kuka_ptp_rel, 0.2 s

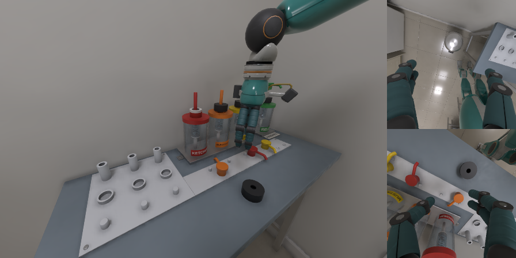R joints 71 107 -80 132 89 -64 -65, 297 -390 134, 0 -1 -100, -30 95 -1, 64, tips 0 -41 145, 12 40 147, -12 40 147. L joints 116 74 -86 88 -68 97 -52, 489 290 369, 0 0 -100, 0 -100 0, 126, tips 0 75 145, 12 -74 147, -12 -74 147. Torso joints 473. Base. Head -45 24. Camera 173 -65 296, 65 -64 -41, -70 -71 0

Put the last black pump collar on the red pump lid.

R: PTP_REL {A1 -4.07, A2 -1.20, A3 -2.11, A4 6.18, A5 -9.16, A6 3.38, A7 -3.15}
R: GRIP(64.6)
L: PTP_REL {A1 0.01, A2 0.03, A3 0.01, A4 0.05, A5 0.00, A6 0.00, A7 0.02}
